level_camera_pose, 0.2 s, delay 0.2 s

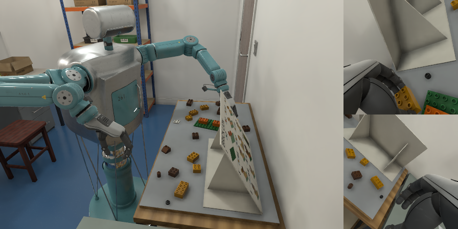R -190 434 579, 0 100 0, 98 0 -19, 43, tips 15 18 125, 21 76 125, 4 76 125. L 266 578 1039, 1 100 0, -48 0 88, 42, tips 15 -18 124, 21 -74 125, 4 -75 125. Base. Camera 659, -2 47 88, 100 4 0
R453608395500600500598500481043t500500500i500500500m500500500 L566644510501600500452500588042t500500500i500500500m500500500 B500500500

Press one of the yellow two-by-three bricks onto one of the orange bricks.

L559643514500600500419500559027t502475495i499516496m500508498
